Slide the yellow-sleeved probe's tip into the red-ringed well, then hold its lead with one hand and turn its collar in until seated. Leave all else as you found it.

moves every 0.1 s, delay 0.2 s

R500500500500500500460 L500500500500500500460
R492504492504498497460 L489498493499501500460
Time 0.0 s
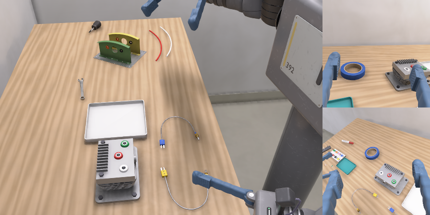C541 R499580419448552432423505563124e513593529 L509635332403507525525505597124e634606266

R479510481509495493460 L471495481498503499460
R466515470514493489500 L455491471496505499500
R460518464517491488500 L447489466496506498500
R462520463518491488460 L451490474496508498460
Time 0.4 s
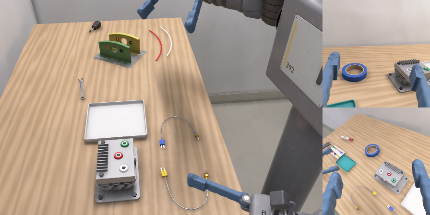C541 R496581416452558434421505561122e511592526 L504634329404508526527506596119e633607266

R467523464518491488460 L459494487497510497476
R480529467518490490460 L474502508498512496500
R496536471517490492465 L490509529498515495500
R513543475516489495500 L500512534499513495500
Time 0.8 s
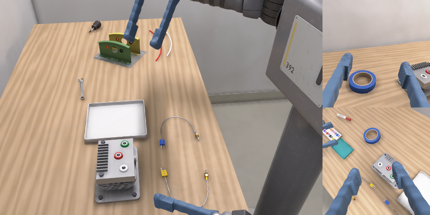C541 R484588404468576443416505554044e502587511 L488632321407512535536509593084e626611266

R526550478515489496500 L503509524499509496500
R533553480514489497500 L502505511
R537555481514489497500
R539556481514488497500e491513468
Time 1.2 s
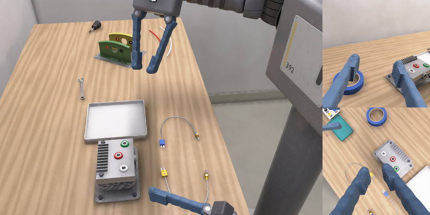C541 R488602396480587455410502544022e498584499 L487635330413516546548508587060e618609265

R539556481514488497500
R540556481514488497500
R539555482514488497500
R539556482514488497500
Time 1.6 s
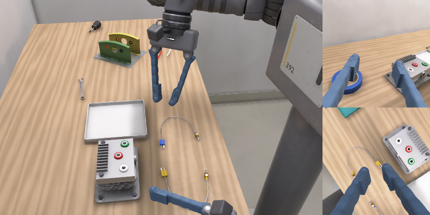C541 R500620389488594467405499532022e495588489 L487635331413517547548508587060e618608264

R539556482513488497500
R538556482513488497500
R538555482513489497500e501519450
R536556483513489497500e503522451
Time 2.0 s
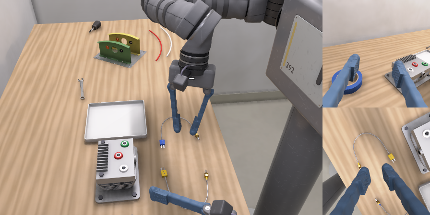C541 R513638384494598481402498518022e493591476 L487635331413517547548508587060e618608264

R533557484512490497500
R527560488509492498500
R519562491506494499500
R511552495503497499500
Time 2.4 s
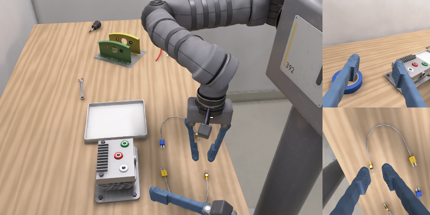C541 R524657378499600496400499506022e494598460 L487635331413517547548508587060e618608264

R505533498
hold
hold
hold
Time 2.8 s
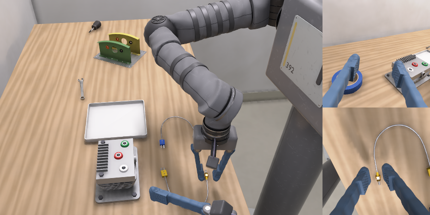C541 R528672376500600500400500502022e496606453 L487635331413517547548508587060e618608264

hold
R500512500
R500524500
R500529500
R500524500
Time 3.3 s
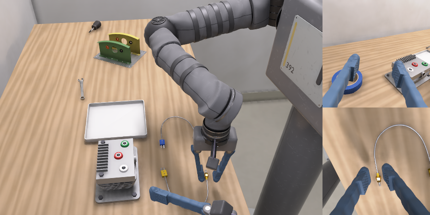C541 R528673376500600500400500502022e496608454 L487635331413517547548508587060e618608264

R500517500
R500514501
hold
R500505500
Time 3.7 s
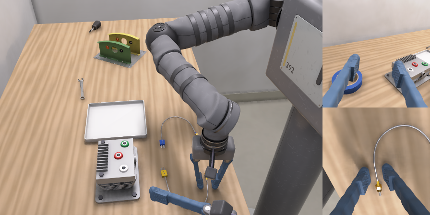C541 R528681376500600500400500502022e497612454 L487635331413517547548508587060e618608264

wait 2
R500505500500500500490
R500505500500500500490
R500505500500500500490
hold
R500505500500500500491
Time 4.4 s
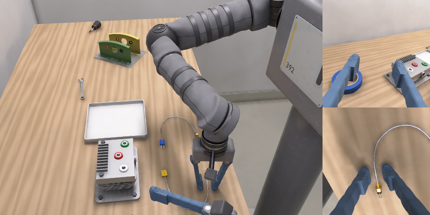C541 R528682376500600500400500502022e497613454 L487635331413517547548508587060e618608264

R500504500500500500494
R500504500500500500494
R500504500500500500494
R500503500500500500495
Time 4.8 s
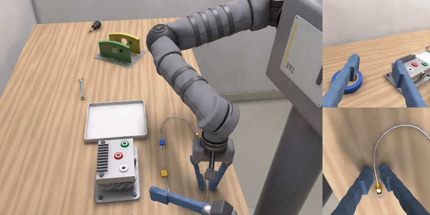C541 R528683377500600500400500502012e497613454 L487635331413517547548508587060e618608264

hold
hold
hold
R496494501498499500500
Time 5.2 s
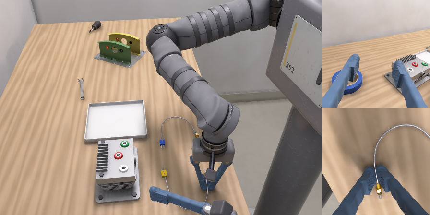C541 R528683377500600500400500502001e497613454 L487635331413517547548508587060e618608264

R488477503494497500500
R478463505489495500500
R469456508484493499500
R462458510480492499500e497497565
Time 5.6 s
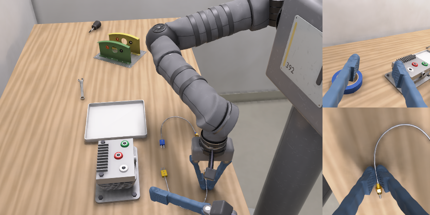C541 R527681377500600498400500501001e497612456 L487635331413517547549508587060e618608264

R457461512478491499500
R456463512477491499500
R456465512476491499500
R460468511476491500500
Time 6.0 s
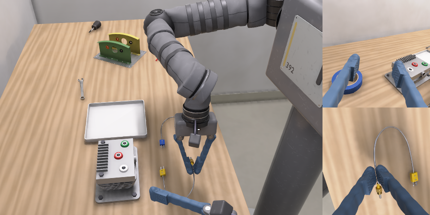C541 R516668379502598478400500493001e495610474 L487635331413517547549508587060e618608264

R465473509476492501500
R472479507475493501500
R478485505475493502500
R482489504475494502500
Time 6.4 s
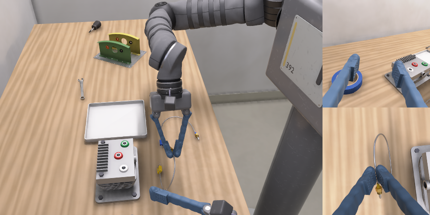C541 R503657383506589454401498483001e499613495 L487635331413517547549508587060e618608264

R485490503475494502500
R486491503474495502500
R487492503474495502500
R487492504474495502500
